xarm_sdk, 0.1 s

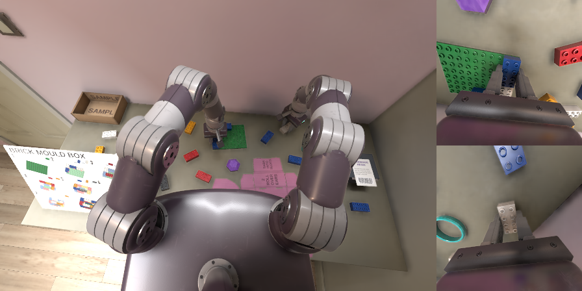R 524 -334 19, 0 1 -100, 82 58 0, 30. L 446 11 26, 0 0 -100, -6 100 0, 30. Base. Head 0 63. Camera 2 -1 848, 46 0 -89, 0 -100 0
right.set_servo_cartesian([524.4, -334.1, 19.1, 179.9, -0.4, 125.3])
right.set_gripper_position(273)
left.set_servo_cartesian([445.6, 10.8, 26.1, -179.8, 0.2, -176.8])
left.set_gripper_position(273)
base.move(0.0, 0.0, 0.0)
head.move(-0.1, 62.9)

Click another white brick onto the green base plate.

right.set_servo_cartesian([525.7, -334.2, 18.5, 180.0, -0.4, 125.3])
right.set_gripper_position(184)
left.set_servo_cartesian([445.0, 11.3, 12.7, -179.8, 0.2, -176.8])
left.set_gripper_position(184)
base.move(0.1, -0.1, 0.0)
